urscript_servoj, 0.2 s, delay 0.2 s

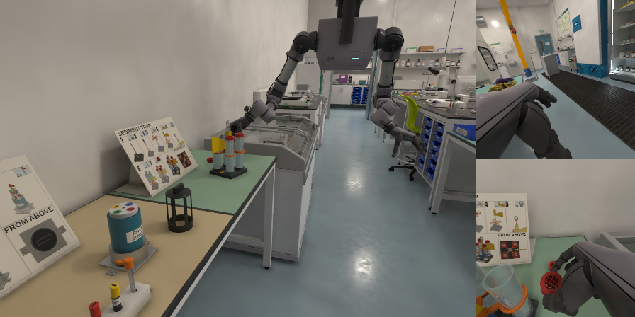R joints -21 27 101 -20 -75 141, 342 -538 948, 52 -15 -84, -39 -92 -8, 23, tips 15 19 124, 23 70 126, 5 45 62, -12 43 56, -28 40 51. L joints -29 4 122 134 67 -82, 325 315 931, 44 12 -89, -16 -96 -21, 96, tips 15 12 123, 26 -105 124, 5 -106 125, -16 -106 122, -40 -102 103. Torso joints 629. Base. Camera 1740 -61 1284, -91 -29 -29, -30 95 0
servoj([-0.3617, 0.4626, 1.7624, -0.3503, -1.3122, 2.4589]) # right
rq_move(193) # right
set_thumb([0.015, 0.019, 0.124]) # right
set_index([0.023, 0.070, 0.126]) # right
set_middle([0.005, 0.045, 0.062]) # right
set_ring([-0.012, 0.043, 0.056]) # right
set_little([-0.028, 0.040, 0.051]) # right
servoj([-0.5121, 0.0634, 2.1369, 2.3437, 1.1641, -1.4386]) # left
rq_move(0) # left
set_thumb([0.015, 0.012, 0.123]) # left
set_index([0.026, -0.105, 0.124]) # left
set_middle([0.005, -0.106, 0.125]) # left
set_ring([-0.016, -0.106, 0.122]) # left
set_little([-0.040, -0.102, 0.103]) # left
set_torso([0.629])
set_base([0.000, 0.000, 0.0000])

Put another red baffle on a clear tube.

servoj([-0.2226, 0.5198, 1.8775, -0.2601, -1.5252, 2.3375]) # right
rq_move(234) # right
set_thumb([0.018, 0.033, 0.122]) # right
set_index([0.022, 0.057, 0.121]) # right
set_ring([-0.012, 0.042, 0.056]) # right
servoj([-0.5116, 0.0633, 2.1372, 2.3424, 1.1650, -1.4389]) # left
